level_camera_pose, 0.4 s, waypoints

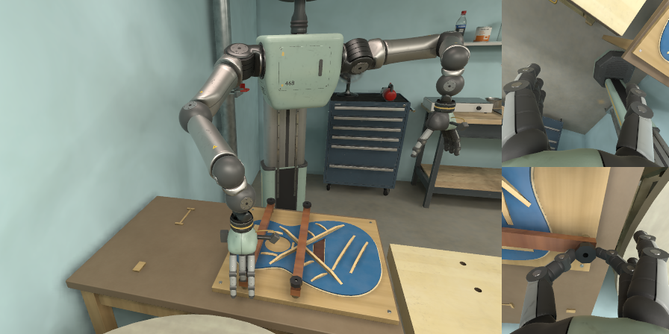R -36 591 625, 0 100 0, -4 0 -100, 26, tips 0 -22 144, 23 78 145, 0 21 146, -23 77 145. L 644 394 982, 0 100 1, -98 1 -17, 126, tips 0 76 145, 23 -74 147, 0 -74 147, -23 -74 147. Base. Camera 670, -1 41 91, 100 3 0
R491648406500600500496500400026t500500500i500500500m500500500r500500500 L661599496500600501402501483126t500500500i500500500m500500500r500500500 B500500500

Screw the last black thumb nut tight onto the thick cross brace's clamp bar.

R491648407500600501449501414011t500513496m500478492 L661598496500600500402500483126
